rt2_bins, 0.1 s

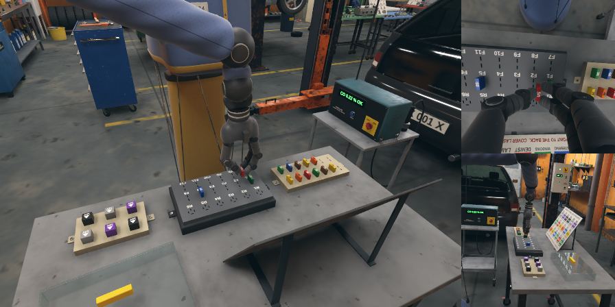R 670 -110 113, 1 7 -100, 3 100 7, 2, tips 0 -12 176, 15 13 177, -15 12 178. Base. Camera 1257 -404 620, -75 33 -57, 40 92 0

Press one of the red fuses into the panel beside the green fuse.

0 128 127 124 128 128 128 255 128 128 128 128 128 128 128 128 128 128 128 128
